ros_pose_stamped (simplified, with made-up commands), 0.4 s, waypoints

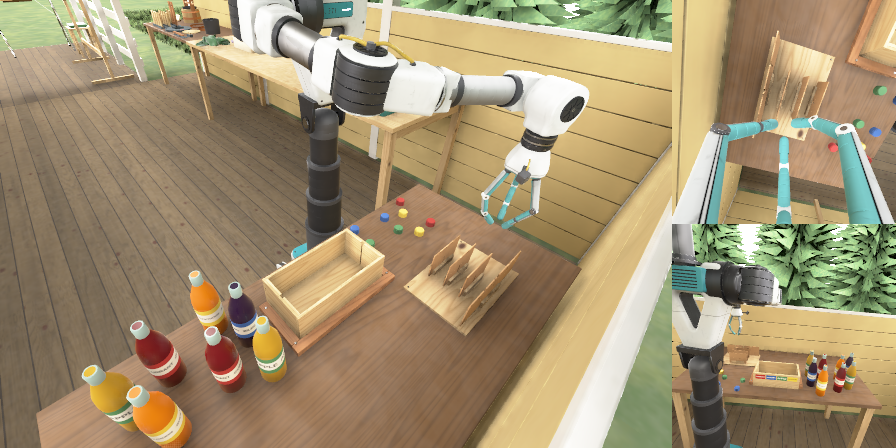R 590 139 228, -1 0 -100, -99 12 1, 24, tips 0 -17 199, 16 10 199, -16 10 199. Base. Camera 839 -537 721, -62 44 -66, 57 82 2
pose: {position: {x: 0.5896, y: 0.1392, z: 0.2282}, orientation: {x: 0.665, y: -0.747, z: -0.002, w: 0.002}}
gripper: {position: 0.0239}
thumb: {thumb_x: 0.0000, thumb_y: -0.0170, thumb_z: 0.1993}
index: {index_x: 0.0164, index_y: 0.0095, index_z: 0.1993}
middle: {middle_x: -0.0164, middle_y: 0.0096, middle_z: 0.1993}
base: {forward: 0.0000, left: 0.0000, turn_left: 0.000}

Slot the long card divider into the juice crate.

pose: {position: {x: 0.6525, y: 0.1162, z: 0.1154}, orientation: {x: 0.752, y: -0.659, z: -0.001, w: -0.001}}
gripper: {position: 0.0238}
thumb: {thumb_x: 0.0000, thumb_y: -0.0187, thumb_z: 0.1999}
index: {index_x: 0.0162, index_y: 0.0091, index_z: 0.1998}
middle: {middle_x: -0.0162, middle_y: 0.0091, middle_z: 0.1999}
base: {forward: 0.0000, left: -0.0001, turn_left: 0.000}
